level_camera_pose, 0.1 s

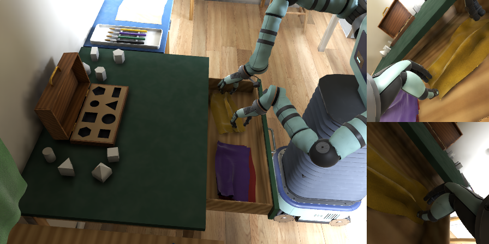R 248 980 1023, -7 100 4, -100 -7 3, 28, tips 13 19 105, 18 59 105, 3 60 105. L 286 980 832, -1 100 0, 100 0 7, 29, tips 13 -19 105, 18 -60 106, 3 -60 105. Base. Camera 1728, 4 76 65, 100 -5 0
R562745506493600504400493503028t500500500i500500500m500500500 L572745458499600500600500507029t500500500i500500500m500500500 B500500500

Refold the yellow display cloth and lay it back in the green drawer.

R562741506494600503400494503028 L572741458500600500600500506028i501500500
